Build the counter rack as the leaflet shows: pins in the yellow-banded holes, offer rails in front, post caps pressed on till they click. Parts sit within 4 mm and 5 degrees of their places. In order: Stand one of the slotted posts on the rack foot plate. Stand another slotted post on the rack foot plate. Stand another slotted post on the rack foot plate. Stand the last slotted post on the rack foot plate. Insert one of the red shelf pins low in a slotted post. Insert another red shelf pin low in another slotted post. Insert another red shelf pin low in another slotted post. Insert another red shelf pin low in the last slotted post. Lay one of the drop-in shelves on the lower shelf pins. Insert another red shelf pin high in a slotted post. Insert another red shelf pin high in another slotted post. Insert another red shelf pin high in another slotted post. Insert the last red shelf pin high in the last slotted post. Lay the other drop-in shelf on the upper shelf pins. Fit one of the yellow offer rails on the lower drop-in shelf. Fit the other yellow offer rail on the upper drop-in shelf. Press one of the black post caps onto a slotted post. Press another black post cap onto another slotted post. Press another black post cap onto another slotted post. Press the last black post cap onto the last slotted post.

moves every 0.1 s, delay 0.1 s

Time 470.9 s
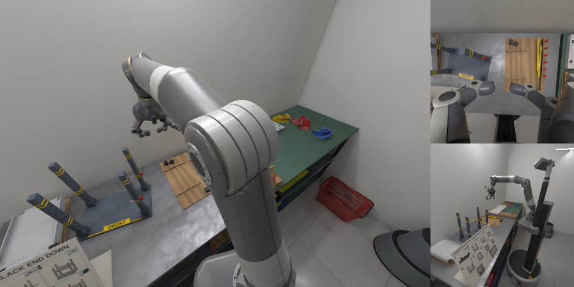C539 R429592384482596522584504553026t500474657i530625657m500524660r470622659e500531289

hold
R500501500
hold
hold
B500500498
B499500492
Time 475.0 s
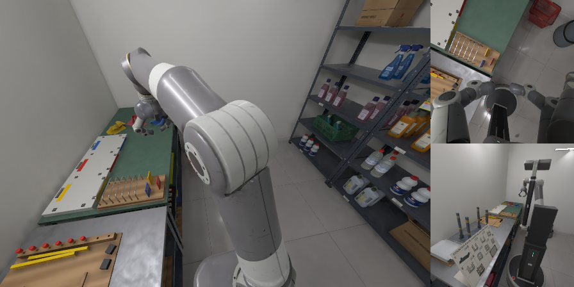C539 R431591384486597522583500555026t500474657i530625657m500524660r470622659e499531292

B435500505
B435499505
B437499505
B442500502
B448500501
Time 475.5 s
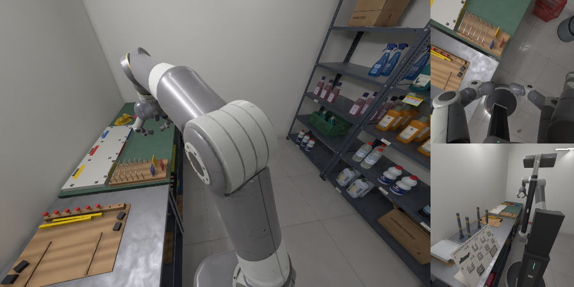C539 R431591384486596522583500555026t500474657i530625657m500524660r470622659e499531293

B456500503
B465500502
B476500501
B488500501
B497500502
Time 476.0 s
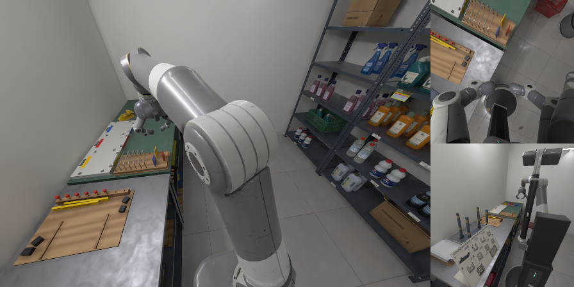C539 R431590385486596522583499555026t500474657i530625657m500524660r470622659e499531291

B501500504
B502500510
B502500518
B502500525
R499500499 B502500531
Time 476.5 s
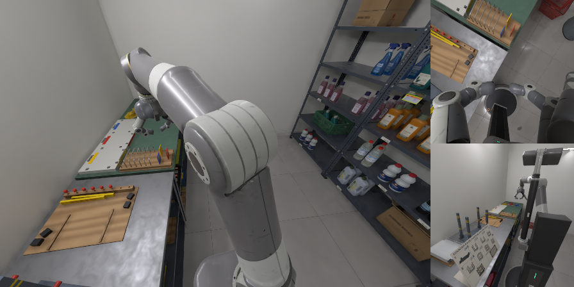C539 R431591384486596522583500555026t500474657i530625657m500524660r470622659e500531290

B502500537
B503500543
B503500548
R499500500 B504500554
B504500559
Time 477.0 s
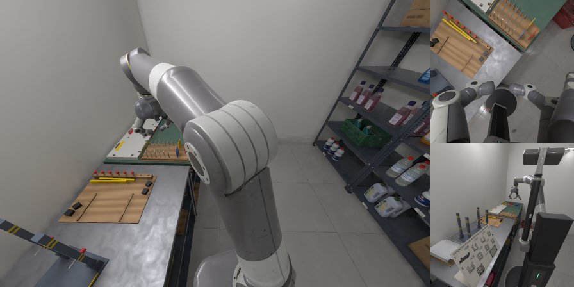C539 R431591384486596522583500555026t500474657i530625657m500524660r470622659e500531290

B504500563
B504500567
B505500570
B505500574
B505500577
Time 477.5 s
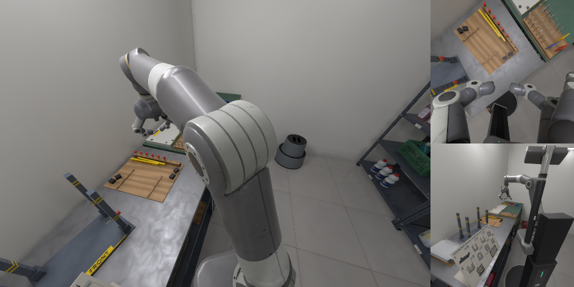C539 R431591384486596522583500555026t500474657i530625657m500524660r470622659e500531290

B505500580
B505500581
R500500500 B505500582
B505500583
B506500584
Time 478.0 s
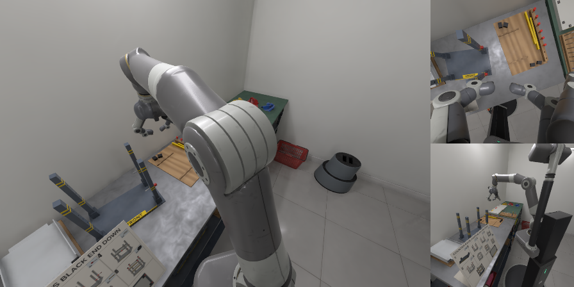C539 R431591384486597522583500555026t500474657i530625657m500524660r470622659e500531290

B506500584
R500500500 B505500584
B505500583
B506500581
B506500579
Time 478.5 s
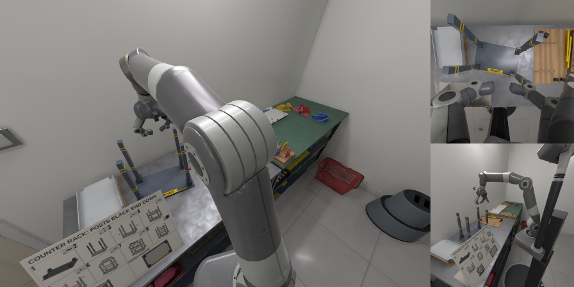C539 R431591384486597522583499555026t500474657i530625657m500524660r470622659e500531290

B505500576
B505500573
B505500570
B504500567
B504500562
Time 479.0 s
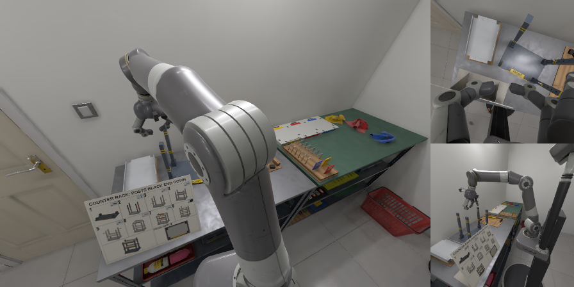C539 R431591384486597522583499555026t500474657i530625657m500524660r470622659e500531290

R501499499 B504500557
B504500552
R501500501 B503500547
B503500542
B503500535
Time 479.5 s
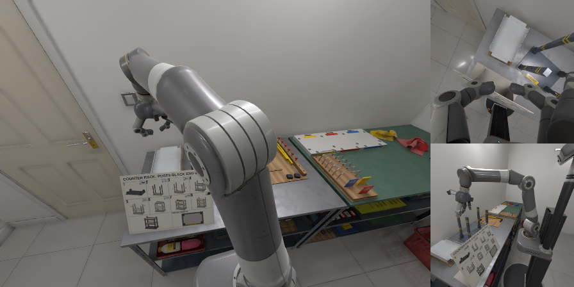C539 R431591384486596522583499555026t500474657i530625657m500524660r470622659e500531290

R501500501 B502500529
B501500524
B501500517
R501500500 B501500511
hold
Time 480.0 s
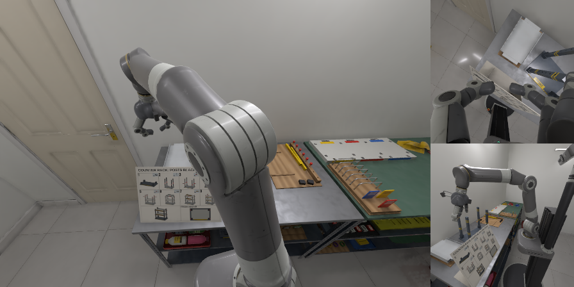C539 R431591384486596522583499555026t500474657i530625657m500524660r470622659e499531290

hold
R501499500
hold
hold
hold
Rt500500501
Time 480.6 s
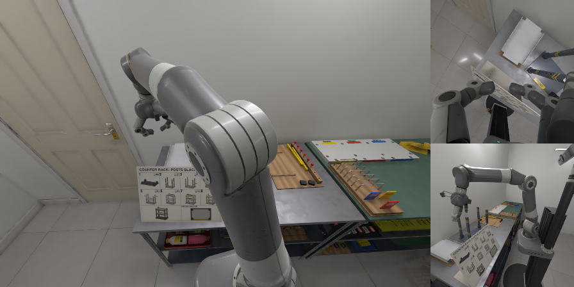C539 R431591384486596522583500555026t500474657i530625657m500524660r470622659e499531290

Rt500494507m500506506
Rt500477517m500525517
Rt500453520m500549519
Rt500443512m500555511
Rt500458503m500537502
Rt500477498m500521498
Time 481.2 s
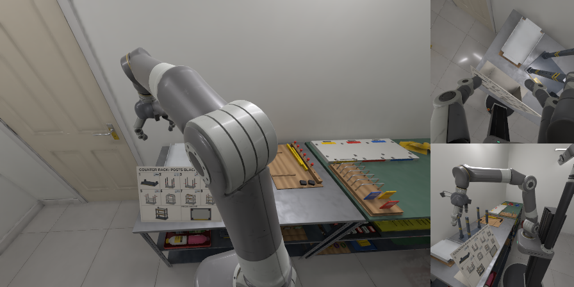C539 R431591384486596522583500555112t500434679i530625657m500569680r470622659e499531290

Rt500488497
hold
R502500500t500500499m500497500r500502498
R512499503501501502500t500511500m500488500
R526498506501501504500t500511499
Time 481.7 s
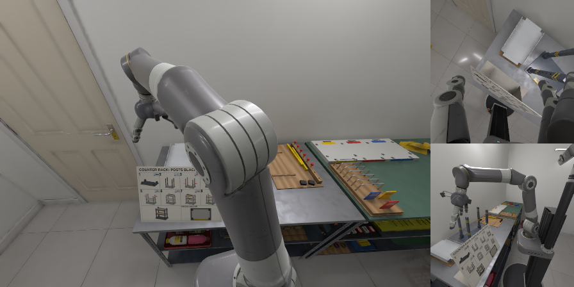C539 R432591384486596522583500555152t500409676i530625657m500589679r470622659e500531289

R543496509502502506500t500510499m500490499r500503497
R554496512503503507500t500508499m500490499
R559497513504503508500t500507500m500489500
R560498513504503508500t500507500m500489500
R561499512504503508500t500507500m500488500
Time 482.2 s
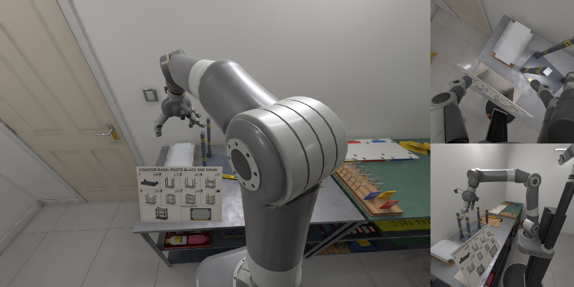C539 R455589390476593528585506552123t500424676i530625657m500570678r470621660e515526282

R561500511504503507500t500507500m500489500
R562501511505503507500t500507500m500488500
R561503511505503506500t500508500m500488500
R561505509505504506500t500509500m500488500
R560507508506504505500t500509500m500488500
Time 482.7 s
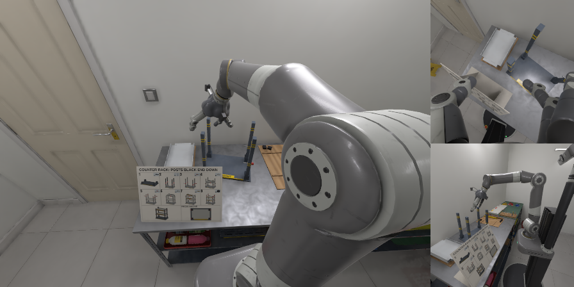C539 R488590396465586537586514549096t500433676i530625657m500553678r470621661e528525273

R561508507506504505500t500510499m500488500
R561509507506505504500t500510500m500488500
R561511506506505504500t500509500m500488500
R560512505505505503500t500510500m500488500
R560513504504506503500t500511500m500488500
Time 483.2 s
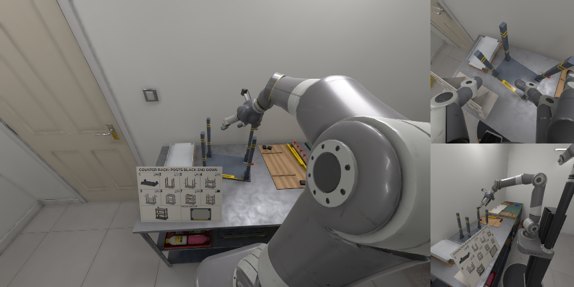C539 R522594400460577549588517544065t500446676i530625657m500535678r470621661e532525270

R559514503504507502500t500512500m500495500
R559515502503508502500t500512500m500495500
R559516501503508501500t500512500m500497500
R558519502503508501500t500513500e490505534
R557521502502508500500t500513500
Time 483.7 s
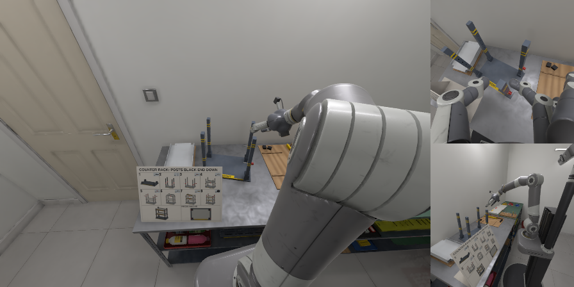C539 R555602402464572559592519534039t500462676i530625657m500524678r470621661e529526280

R555523504502507499500t500504499i500499501m500493498r500503497
R556525504503507499500t500503500i500500499m500499500r500504496
R555528504503507499500t500504499i500499500m500496499
R553530505503506498500t500510497i500495504m500490496r500501499
R551531507503505497500t500503500i500501499m500503501r500505496
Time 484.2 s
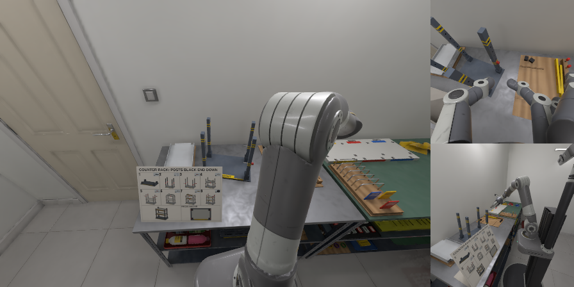C539 R586615404472569567596517522024t500472676i530623657m500520678r470620661e530532305

R551533508503505497500i500502499
R550534508503505497500m500508502r500505496e525527537
R549534508503505497500r500504496
R547535509503504497500m500501500r500502498
R548536509503504496500
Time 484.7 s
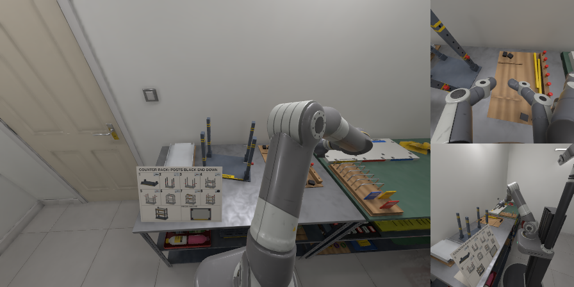C539 R615633408481567572598512515023t500476676i530625657m500522678r470623658e544546326

R547536510503504496500
R546537510503504496500
R546537510503504496500e532538518
R545537510503504496500e531540516
R543538510503504497500
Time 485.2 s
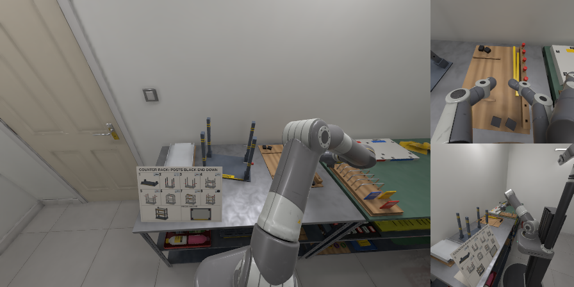C539 R642654412489564576599505510024t500475676i530625657m500523678r470625657e563566338

R539538509503504497500
R530532507502503497500
R518524505502502498500
R507512503
hold
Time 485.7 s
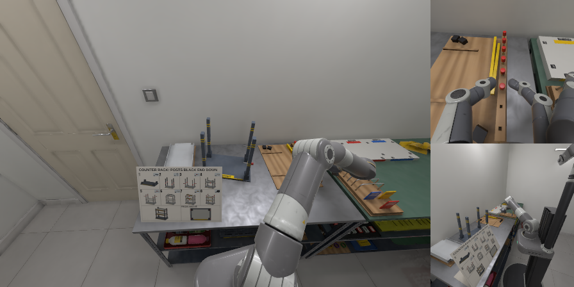C539 R661672416494562578600501506024t500475676i530625657m500523678r470625657e578586341

R498499502500501499500
hold
hold
hold
hold
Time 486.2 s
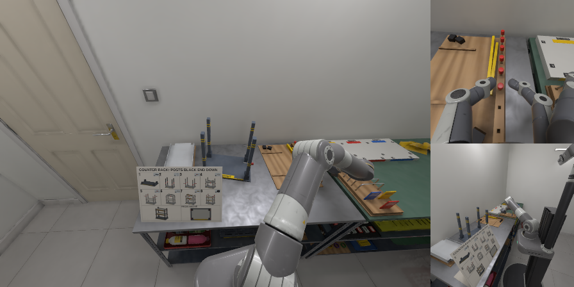C539 R661673417496562579600500505024t500475676i530625657m500523678r470625657e578586341

R499499501
R499499501
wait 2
R498507502
R496513503
R497516503
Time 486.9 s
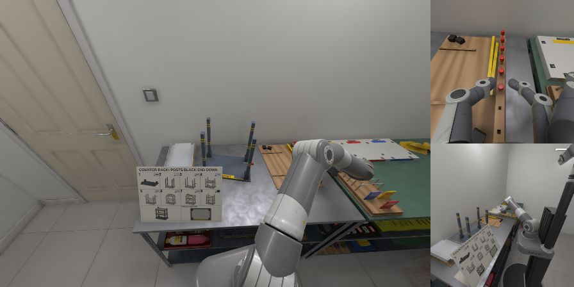C539 R661674417496562579600500505024t500475676i530625657m500523678r470625657e578586341

R499514501
R501512499
R500511499
hold
R500501500
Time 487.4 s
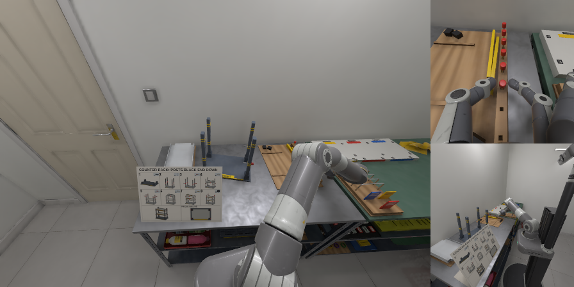C539 R660682418496562579600500505024t500475676i530625657m500523678r470625657e579590342

hold
R500500500t500505500m500495500
hold
Rt500505500m500495500
Rt500505500m500495500
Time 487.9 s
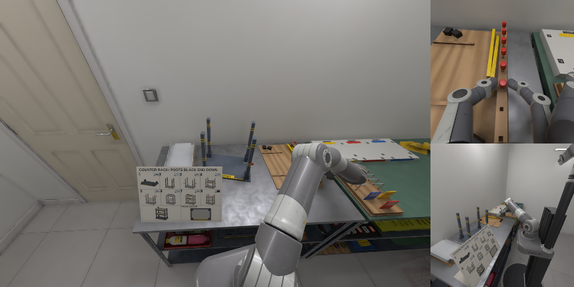C539 R660682418496562579600500505017t500479676i530625657m500519678r470625657e580591342

Rt500505500m500495500
Rt500501500m500499500
Rt500507497i500498502m500487495r500497503
Rt500515493i500494505m500475488r500493506
Rt500521490i500493506m500467483r500493506
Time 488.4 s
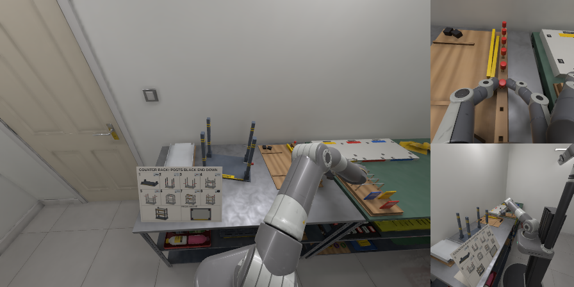C539 R660682418496562579600500505011t500482676i530624658m500516678r470624658e580591342

Ri500492506m500469483r500492506
Ri500492506m500468483r500492506
Rt500520491i500492506r500492506
Ri500492505r500492505
Ri500492505r500492505
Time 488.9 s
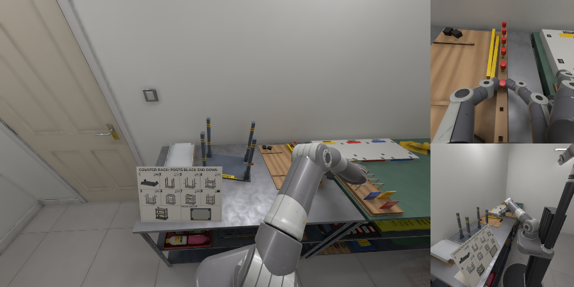C539 R660682418496562579600500505009t500483675i530612667m500515678r470611668e580591342

Ri500492505r500492505
Ri500492505r500492505
R500495500i500492504
R500487500e497496501
R499481499
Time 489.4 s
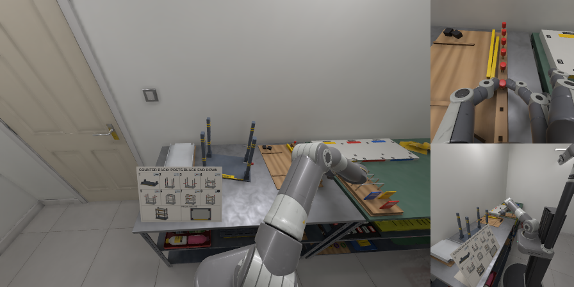C539 R660681418496561579600500505009t500483675i530599674m500515678r470600674e579590342

R499481499i500496501
R500486500
R501493500500499501500
hold
R500500500500500500500
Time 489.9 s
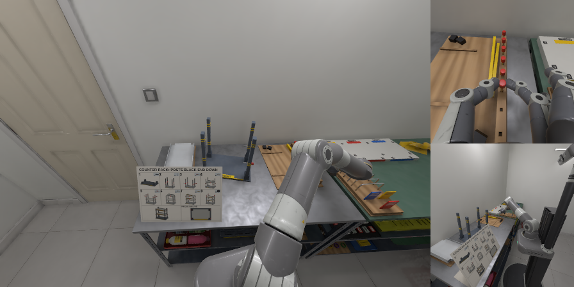C539 R660673418495562579600501506009t500483675i530594676m500515678r470600675e578586342

hold
hold
R494489500500499499500
R485475500500498498500
R473462500501497497500
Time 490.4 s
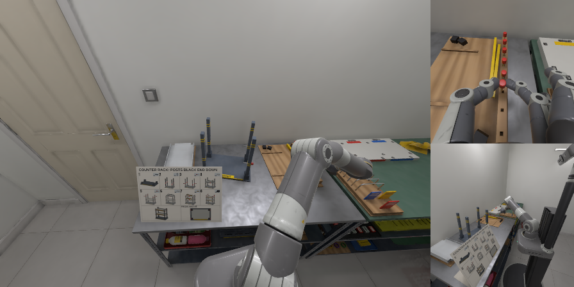C539 R658670418495562579600499507009t500483675i530594676m500515678r470600675e576585341

R464456500501496497500
R460454501500494496500e464460493
R458454502500494495500e462462490
R456455502500494495500e463462485
R456454501500493496500e465463481
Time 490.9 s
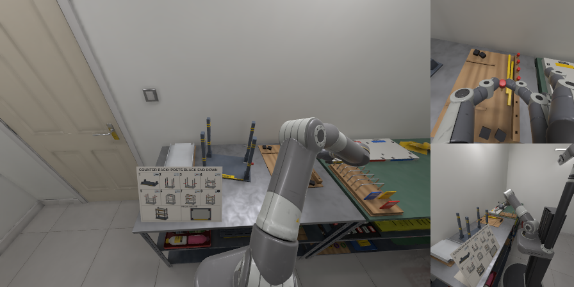C539 R638646418494561579599491514009t500483675i530594676m500515678r470600675e559563338

R456454501500493496500e466465477
R455456501500493495500e467468474
R454456501500493495500
R454456501500493495500
R453457500500493495500
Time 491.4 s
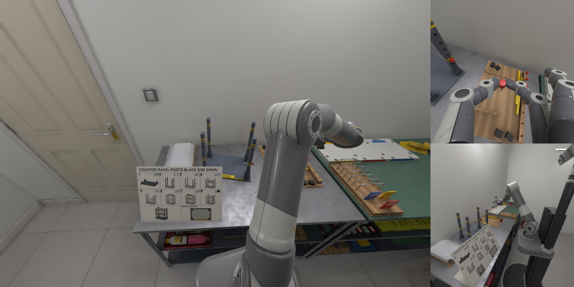C539 R613622419491561579595481526009t500483675i530594676m500515678r470600675e540544324

R452458499499493495500
R450460498497492495500
R449463497496492494500
R449467495495492494500
R448470493494491494500
